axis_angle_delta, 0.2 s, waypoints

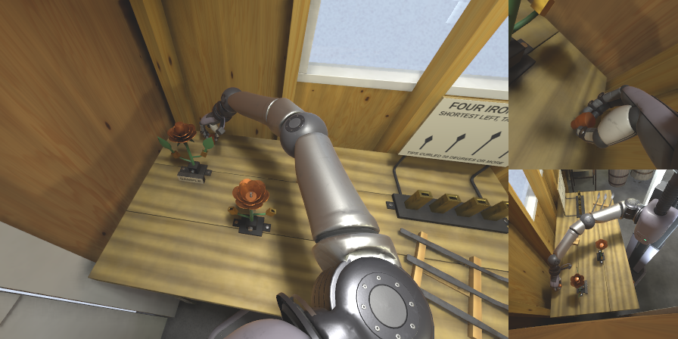R 681 -194 895, 0 0 -100, 82 57 0, 18, tips 12 23 104, 20 53 105, 5 53 105, -8 34 53. Base. Head -31 53. Camera 116 -40 1443, 52 -31 -80, -51 -86 0

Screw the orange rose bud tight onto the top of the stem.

position: 0.0 0.1 0.3; gripper: 0.2; thumb: 0.3 2.1 -0.7; index: -0.2 -1.2 -0.4; middle: -0.1 -0.9 -0.3; ring: 0.0 -0.1 -0.1
base: 0.0 0.0 0.0
